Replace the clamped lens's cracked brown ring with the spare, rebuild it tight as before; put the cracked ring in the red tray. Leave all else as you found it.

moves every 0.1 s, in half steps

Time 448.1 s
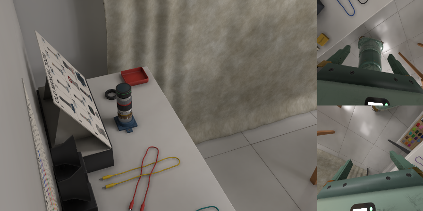C543 R639715447500600500459499409110e705631437 L620725338500600500541500591110e664661282

hold
Le492500493
Le478500484
Le471500479
hold
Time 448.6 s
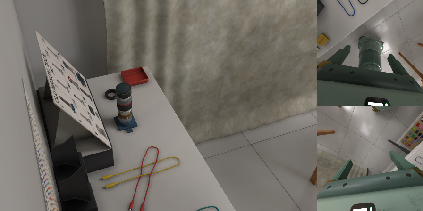C543 R639715447500600499459499409110e705631437 L620725338500600500541500591110e661661279

R502498499
hold
hold
hold
hold
B501498501
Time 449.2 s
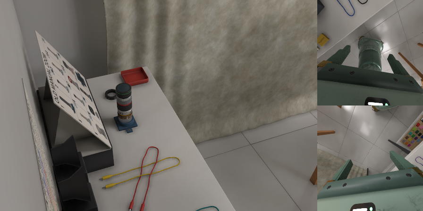C543 R639715447500600499459499409110e705631437 L620725338500600500541500591110e660661279

B503494504
B505489508
B508483512
B511478515
B514473519
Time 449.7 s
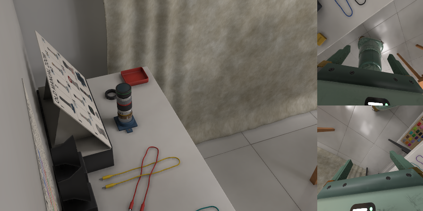C543 R634715452500600500462500408110e701631445 L619725343500600500538500592110e661661285

B516468522
B519462526
B522458529
B524454532
B526450535
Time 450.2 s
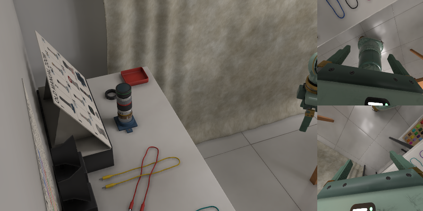C543 R620715467500600500471500404110e687631466 L616725357500600500529500596110e663661304

B528447537
B529444539
B531440542
B532439543
B534436544
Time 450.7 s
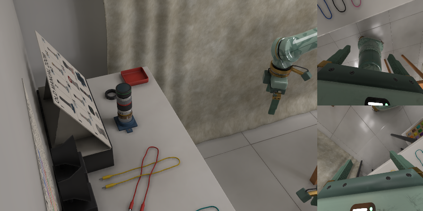C543 R596715487500600500485500401110e662631496 L608725378500600500514500599110e663661332

B534435545
B535434546
B536433547
B536434547
B536433547
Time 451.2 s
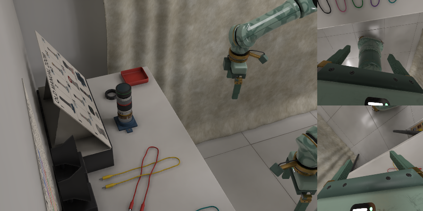C543 R565715506500600499502499400110e629631526 L595725400500600500497500600110e657661364

B535434546
B534436545
B533437544
R500498497 B532439543
B531442540
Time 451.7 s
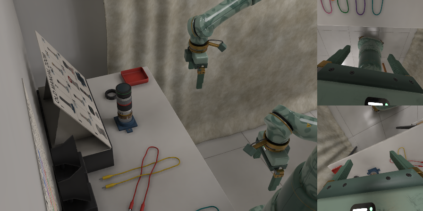C543 R533715519500600499519499402110e592631549 L580725419500600500481500598110e647661394

B529444539
B527448536
B525451534
L503498498 B523455531
B521459528
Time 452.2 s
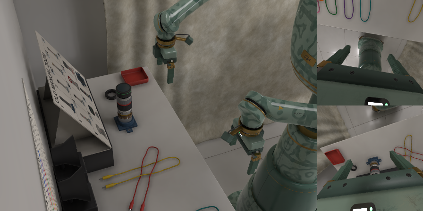C543 R505715525500600499532499405110e560631562 L565725432500600500468500595110e635661416

B518464525
B516469522
B513474518
B510479514
B508485510
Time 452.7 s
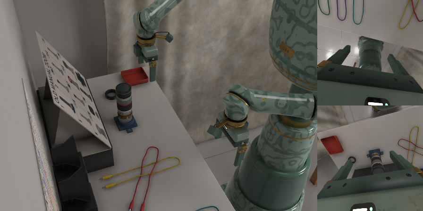C543 R489715527500600500539499408110e541631568 L556725439500600500461500592110e627661429

B505490507
hold
hold
hold
hold
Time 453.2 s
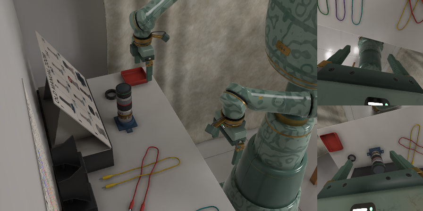C543 R487715527500600500540500408110e538631569 L555725440500600500460500592110e625661430

hold
hold
Le497498487
Le492496460
Le487492440
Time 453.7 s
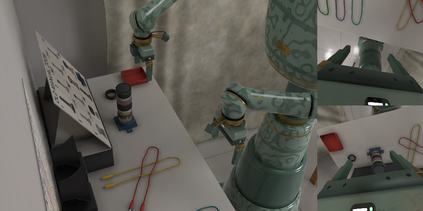C543 R487715527500600500540499408110e538631569 L555725440500600500460500592110e625661427

Le481486432
Le476480433
L500498500e473476435
Le470474437
Le466470443
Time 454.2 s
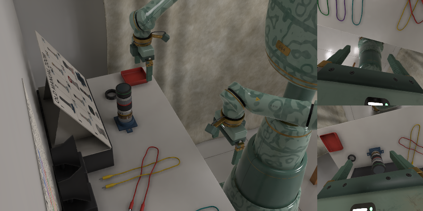C543 R487715527500600500540499408110e538632569 L555725440500600500460500592110e619655410

Le463466448
L500492497e468466454
L504474492e486476463
L506448488e501482464
L510424480
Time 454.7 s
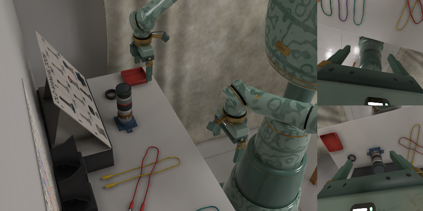C543 R487715527500600500540499408110e538631569 L555719439500600500460500592110e614648398

L511408474
L509400473
L509400473
L508400474e488454451
L511402474e484444449
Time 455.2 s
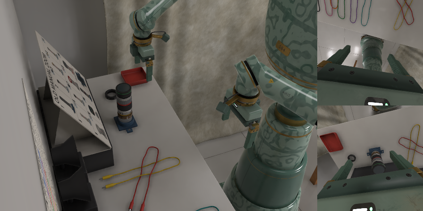C543 R487715527500600500540499408110e538631569 L558694432499600501460499592110e614640385

L511400474
L509408476
L507426480
L505450486
L504476495
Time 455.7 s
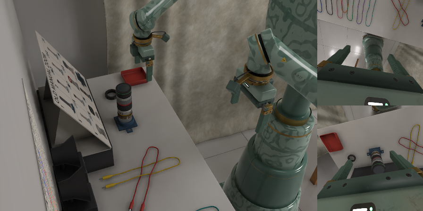C543 R487715527500600500540499408110e538631569 L560674426500600500460499592110e611627375

L502492499
hold
hold
R500498500
R498492494500504500500
R492482483497512500500e488490494
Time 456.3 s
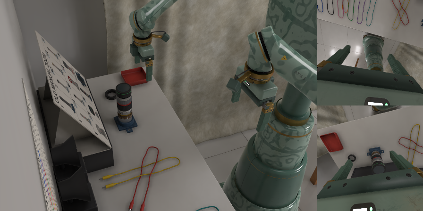C543 R486715527500600500539500408110e538631569 L560672426500600500460500592110e611626375

R484466469497520500500e477478490
R478450461497530500500e469466486
R472436453496538498500e467456483
R469422453496546498500e460444480
R469410453496554498500e457434480
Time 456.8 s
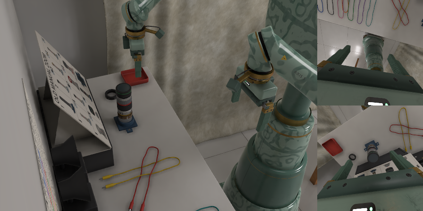C543 R481703517500600497514497401110e530621565 L560672426500600500460500592110e611626375

R468402459498562497500e460426480
R469394466499568496500e461416479
R472388476502572496500e467410483
R474388489503574498500e473408488
R477390500503576498500e480406493
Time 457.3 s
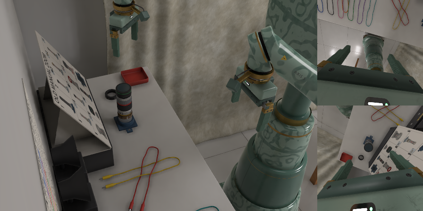C543 R472673509500600497450497414110e521599561 L560672426500600500460500592110e611626375

R482392506503574498500e486410495
R486400511503570498500e493418498
R487408515503566498500e502424499
R491422517502558499500e503434500
R496440518503546500500e504450502
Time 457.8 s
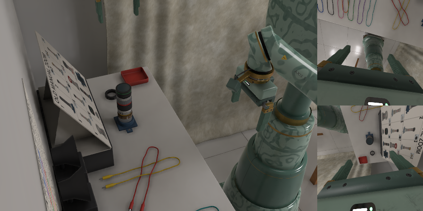C543 R468649511500600499410500456110e520578561 L560672426500600500460500592110e611626375

R498456514503534500500e507460502
R498470507500520500500
R500488503500508500500
hold
hold
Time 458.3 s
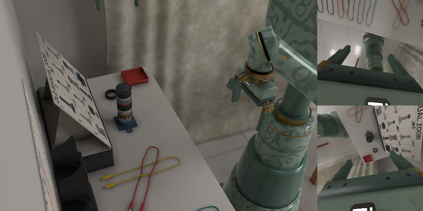C543 R468641514500600500403500476110e521572562 L560672426500600500460500592110e611626375

hold
hold
R502504499e500510500 L500506500e498498497
R502514499e498522501 L500514500e493496490
R501524502e500532503 L500522500e492502489
R500530500e500540503 L501530502e492510489
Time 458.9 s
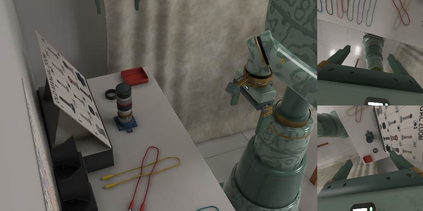C543 R468645514500600500403500476110e520576562 L560676426500600500460500592110e610626374

R500538500e498546501 L503538500e493518490
R500546500e498552501 L502544499e494524492
R501552502e498554501 L500550500e495530494
R501552502e498554501 L500554500e496534495
R501546502e498550501 L500546500e496534495
